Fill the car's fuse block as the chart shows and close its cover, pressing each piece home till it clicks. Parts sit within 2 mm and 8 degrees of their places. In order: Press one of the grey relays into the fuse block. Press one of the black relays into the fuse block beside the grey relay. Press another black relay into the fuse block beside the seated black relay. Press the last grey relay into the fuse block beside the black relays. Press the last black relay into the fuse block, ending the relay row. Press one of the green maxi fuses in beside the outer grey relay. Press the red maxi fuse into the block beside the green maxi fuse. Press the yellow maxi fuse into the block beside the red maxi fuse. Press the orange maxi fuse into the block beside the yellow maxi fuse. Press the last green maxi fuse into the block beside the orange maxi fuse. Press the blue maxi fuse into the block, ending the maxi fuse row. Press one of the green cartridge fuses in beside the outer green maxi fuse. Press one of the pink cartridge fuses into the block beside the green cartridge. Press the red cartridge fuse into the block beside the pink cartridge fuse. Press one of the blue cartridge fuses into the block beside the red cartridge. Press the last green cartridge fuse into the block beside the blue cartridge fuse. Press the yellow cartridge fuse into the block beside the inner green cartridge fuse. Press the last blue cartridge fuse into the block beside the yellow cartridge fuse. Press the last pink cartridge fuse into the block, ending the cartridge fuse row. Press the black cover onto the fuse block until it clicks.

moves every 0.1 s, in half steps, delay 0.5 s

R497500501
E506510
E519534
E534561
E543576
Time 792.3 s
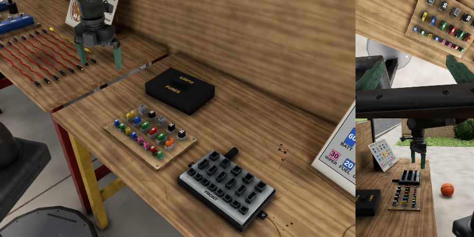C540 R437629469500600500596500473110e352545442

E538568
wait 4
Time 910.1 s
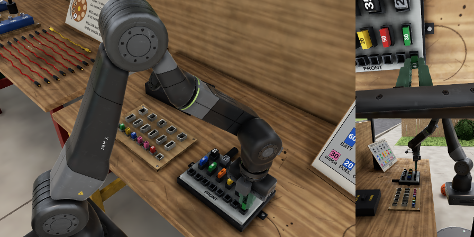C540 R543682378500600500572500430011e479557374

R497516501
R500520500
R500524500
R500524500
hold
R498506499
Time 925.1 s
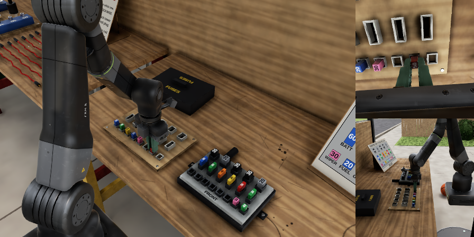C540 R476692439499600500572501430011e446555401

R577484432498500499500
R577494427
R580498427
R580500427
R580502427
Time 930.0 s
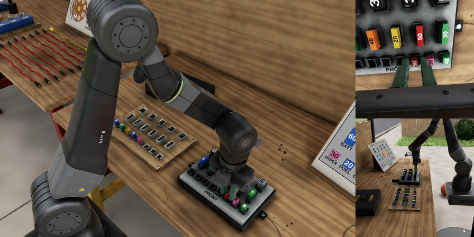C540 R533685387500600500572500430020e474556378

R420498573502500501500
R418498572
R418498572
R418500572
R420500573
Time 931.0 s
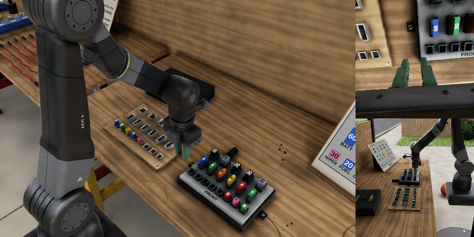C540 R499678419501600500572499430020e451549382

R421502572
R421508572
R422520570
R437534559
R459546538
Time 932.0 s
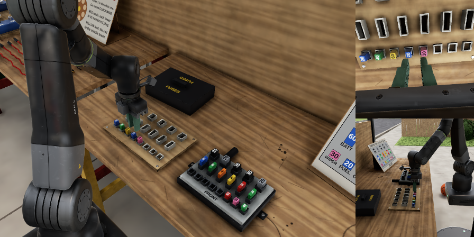C540 R459683455501600500572499430020e436553399

hold
R501498498
R502498497
hold
R502498497
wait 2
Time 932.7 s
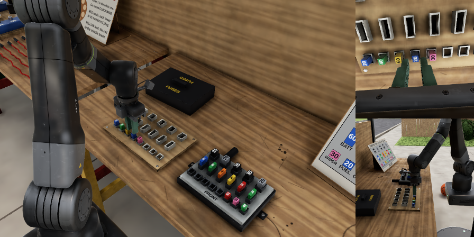C540 R458687457500600500572500430020e436555405

R501514498
R500526500
R500528500
R501518498
R499508497
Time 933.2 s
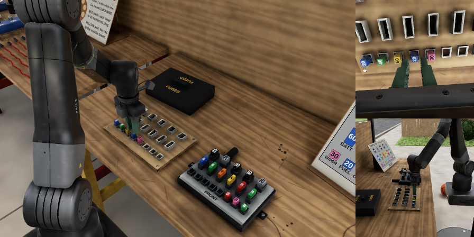C540 R458687456500600500572500430020e436555404

R499502497
hold
R501500498500500500480
hold
hold
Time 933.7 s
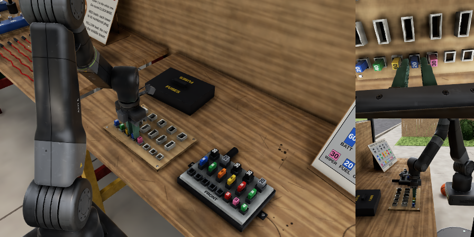C540 R458692457500600500572500430020e436557409

hold
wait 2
R499496497
R499482497
R502466497
R516448484
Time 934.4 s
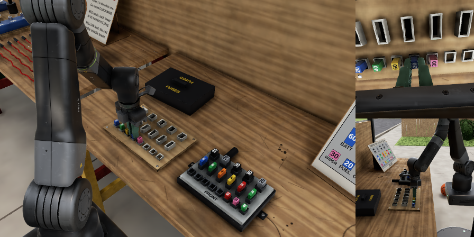C540 R458693457500600500572500430011e436558409

R532436468
R554446447
R571468433
R582486423
R585494423
R585500423
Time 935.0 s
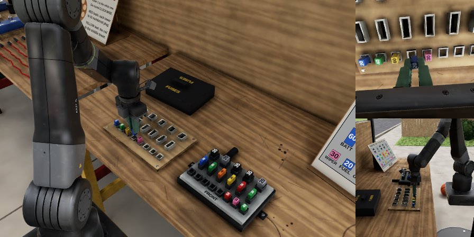C540 R460685455500600500572500430011e436555403

R584500422
R585500420
R585500420
R585502423
R585502423
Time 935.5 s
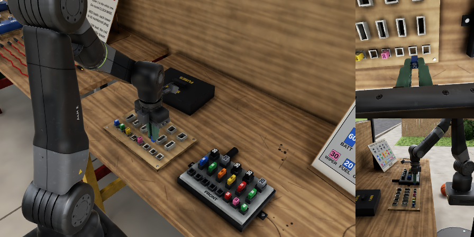C540 R480678437499600500572501430011e442550389

R584500422
R584500422
R584504422
R581508425
R567518439
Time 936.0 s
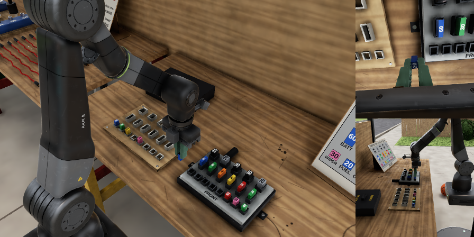C540 R502678416499600501572501430011e451549383

R548524455
R524518475
R508506491
hold
hold
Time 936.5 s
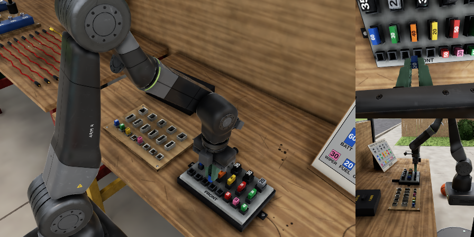C540 R524679396499600501572501430011e463551379

hold
hold
R497498501
R496498502
hold
R497500501
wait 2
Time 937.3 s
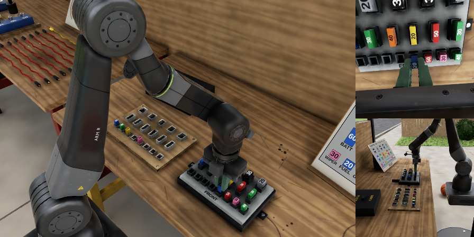C540 R528683392500600500572500430011e469554379

R498508499
R498518499
R498520499
R498516499
R498520499
R498524499
R498524499
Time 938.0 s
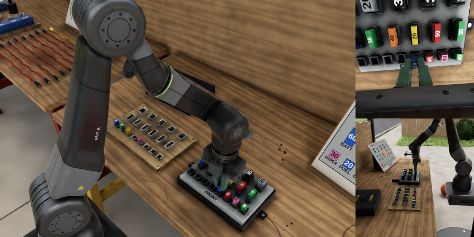C540 R528683392500600500572500430011e470554379

hold
R498506499
R498496499
R498494499
hold
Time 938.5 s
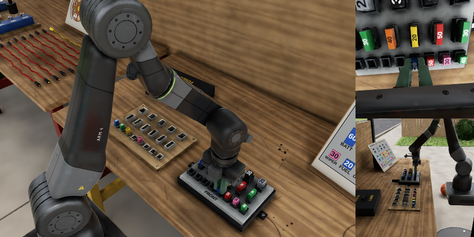C540 R528687392500600500572500430011e472555380

hold
R498494499500500500510
R498494499500500500509
hold
hold
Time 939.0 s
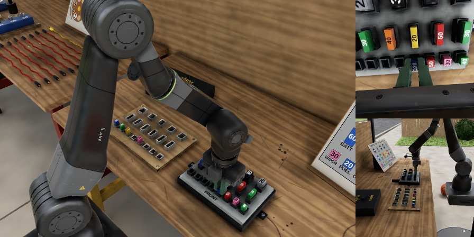C540 R528687392500600500572500430011e472555380

R497490501
R499474502
R486462513
R463462533
R440470551
R427484564
R422494570
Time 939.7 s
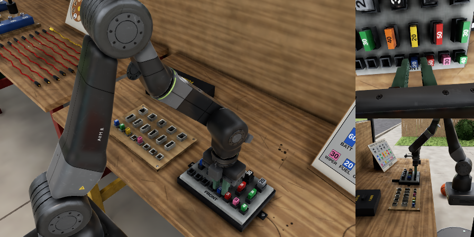C540 R528686392500600500572500430020e472555380

R421498572
R421498572
R419500571
R420500573
R420500573
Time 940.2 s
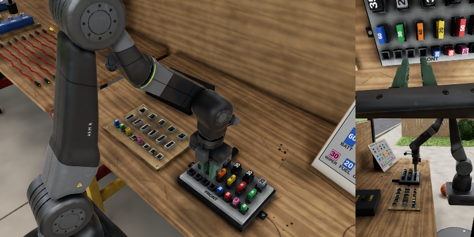C540 R517678402500600500572500430020e460551379

R421500572
R421500572
R421500572
R421500572
R421500572
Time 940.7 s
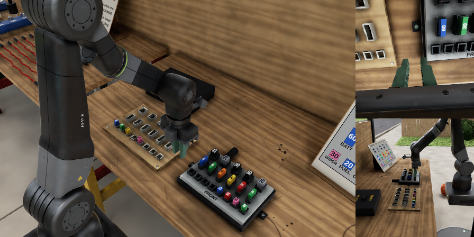C540 R497678421500600500572499430020e449549383

R421500572
R421502572
R421502572
R423510573
R425522570
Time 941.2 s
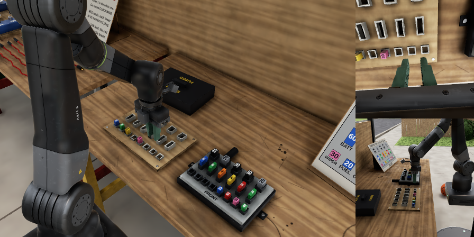C540 R476678440501600500572499430020e441550389

R438536557
R460544536
R481538516
R495520504
hold
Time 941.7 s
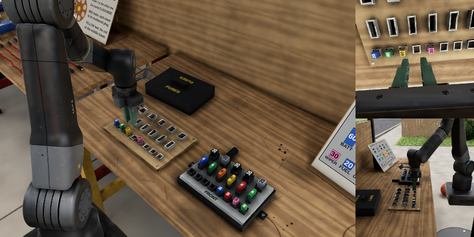C540 R455679459501600500572499430020e434553399

hold
hold
hold
hold
R502498497
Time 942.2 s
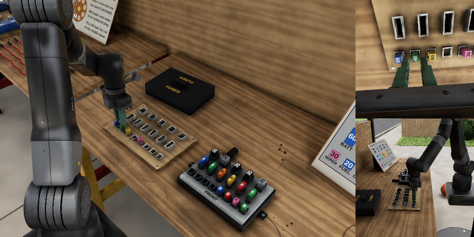C540 R446687468500600500572500430020e430558410

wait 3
R501512498
R501524498
R501526498
R501518498
R502510497
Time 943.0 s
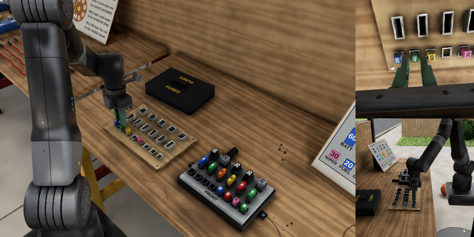C540 R446687468500600500572500430020e430558410

hold
hold
R499498497500500500480
hold
hold
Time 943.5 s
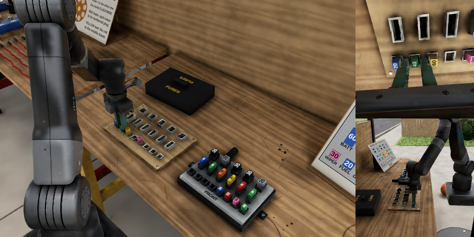C540 R446692468500600500572500430020e430560414

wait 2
R501498498
R501496498
R501484498
R502466497
R513446485
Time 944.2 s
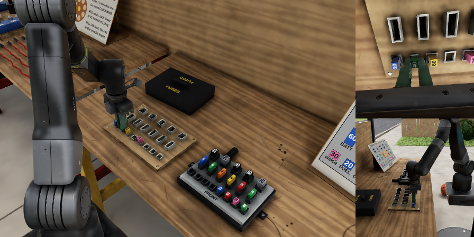C540 R446693468500600500572500430011e430560414

R531438470
R554448447
R571466433
R580484427
R582494423
R582500423
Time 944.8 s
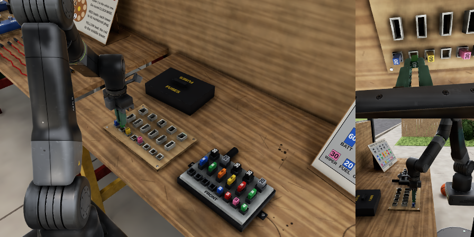C540 R447686467500600500572500430011e431557409

R582500423
R582500423
R582500423
R582500423
R582500423
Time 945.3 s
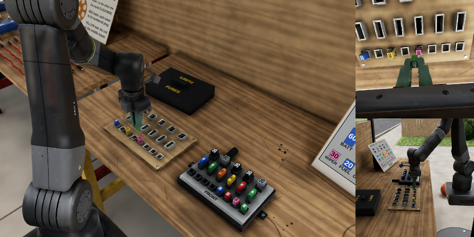C540 R465678451499600500572501430011e438551394

R584500422
R584500422
R582500423
R582502423
R582504423
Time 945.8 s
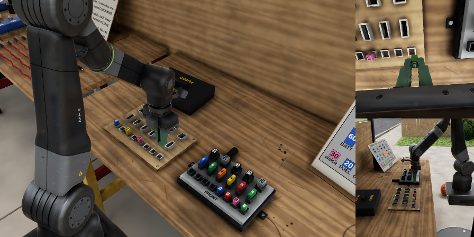C540 R487678431499600500572501430011e446549386

R580508427
R565516441
R547524457
R525518478
hold
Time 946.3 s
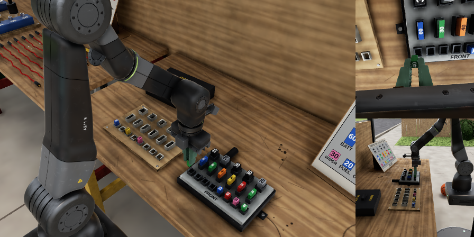C540 R508678410499600501572501430011e455550381

hold
hold
hold
hold
hold
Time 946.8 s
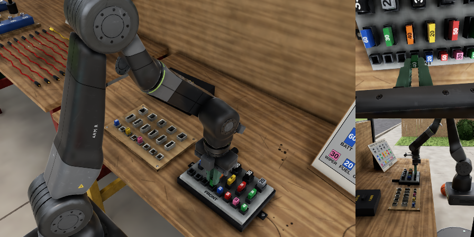C540 R523682397499600500572501430011e466553380

R497500501
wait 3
R496508499
R496516499
R497520498
R498518499
R500520500
R500522500
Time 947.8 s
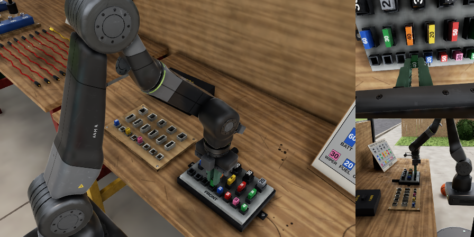C540 R523683397500600500572500430011e466553380

R500524500
hold
R500506500
R498496499
R498494499
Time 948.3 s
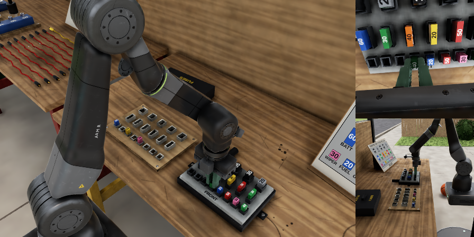C540 R523686397500600500572500430011e469554382

hold
hold
R500496500501500498510
R500496500501500498509
hold
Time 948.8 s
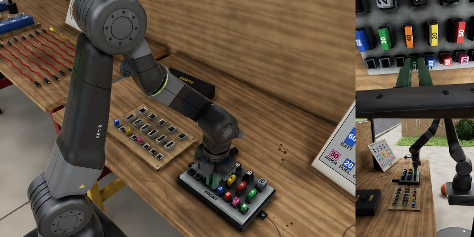C540 R523687397500600500572500430011e469554382

hold
R498488499
R497472501
R482462512
R459462535
R437470556
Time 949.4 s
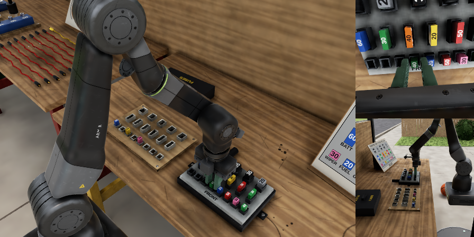C540 R523687397500600500572500430021e469554382

R422484570
R416494576
R413498576
R415498577
R415500577
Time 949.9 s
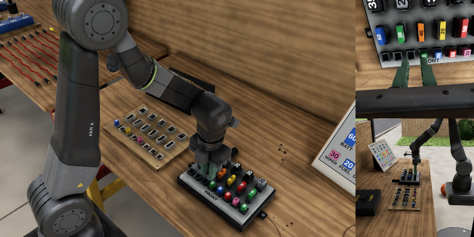C540 R518679402501600500572500430020e462551380

R415500577
R415500577
R415500577
R415500577
R415500577
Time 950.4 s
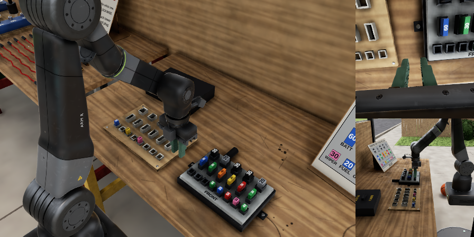C540 R496678422501600500572499430020e450549383

R415502577501498503500
R416508576
R419520575
R432534563
R456548542
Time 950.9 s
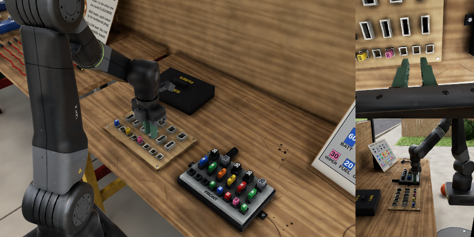C540 R473678442501600500572499430020e441550389

R478542521
R493522507
hold
hold
hold
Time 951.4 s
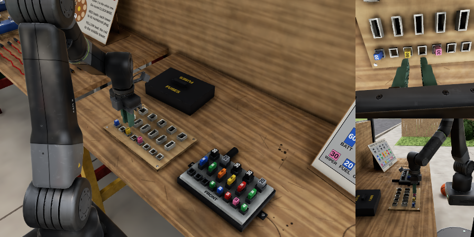C540 R453683461501600499572499431020e434554402

hold
hold
R502498497
hold
hold
hold
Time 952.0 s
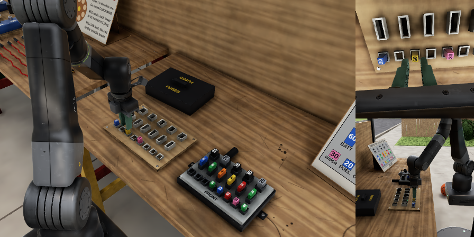C540 R452687462500600500572500431020e433557407

R501512498
R501524498
R501526498
R501520498
R501510498
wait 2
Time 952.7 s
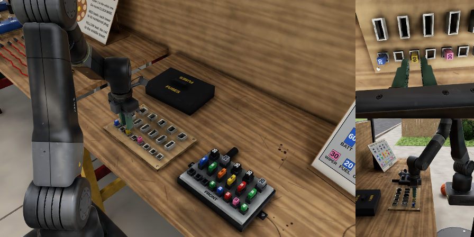C540 R452688462500600500572500431020e433557408

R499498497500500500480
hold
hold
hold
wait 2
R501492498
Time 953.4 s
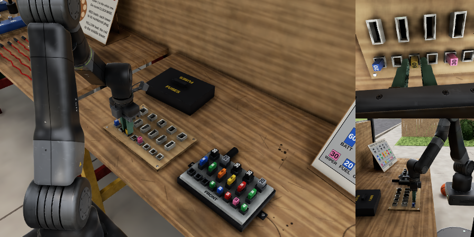C540 R452693462500600500572500431020e433559412

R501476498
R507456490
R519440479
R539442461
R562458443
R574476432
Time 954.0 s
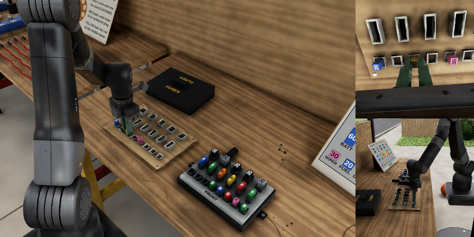C540 R452692462500600500572500431011e433559411

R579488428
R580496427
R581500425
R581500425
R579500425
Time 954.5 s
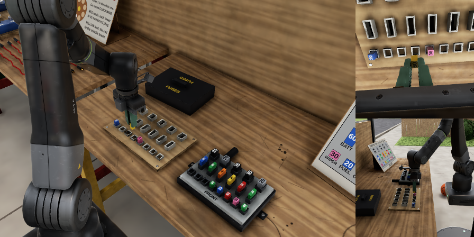C540 R460680455500600500572500431011e436552398

R580500427
R580500427
R581500425
R580500427
R580504427
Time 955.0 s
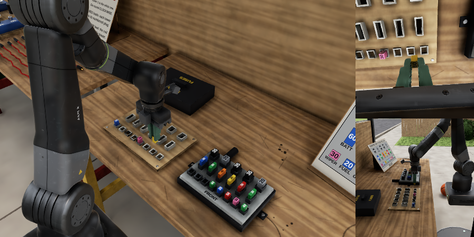C540 R481678436499600500572501431011e444550388

R580506427
R570512434
R554522450
R533522470
hold
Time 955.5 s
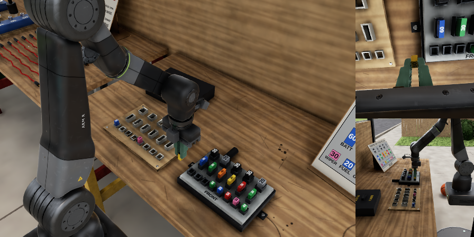C540 R502678417499600501572501431011e452549383

R502502497
hold
hold
hold
hold
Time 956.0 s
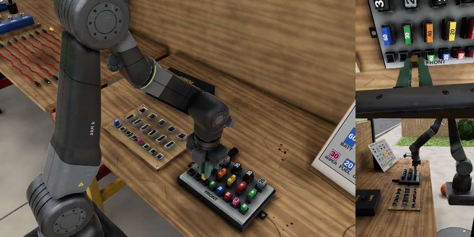C540 R518682402499600500572501431011e463552381

R497498501
R496498502
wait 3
R498508499
R498518499
R498520499
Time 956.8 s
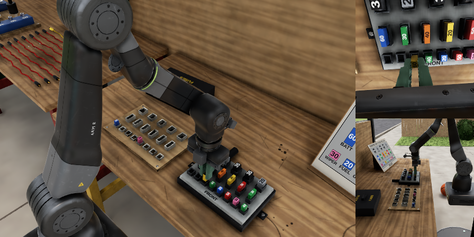C540 R518682402500600500572500431011e463552382

R498518499
R500522500
R500524500
R500524500
hold
R500506500
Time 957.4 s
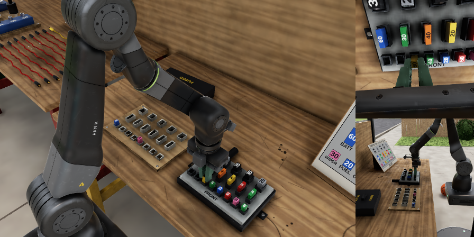C540 R518685402500600500572500431011e465553383

R500498500500502500500
R500496500
hold
hold
R500496500501500498510
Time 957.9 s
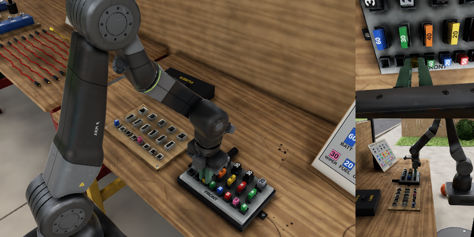C540 R518687402500600500572500431011e467554384

R500496500501500498509
hold
hold
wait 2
R498490499
R498472499
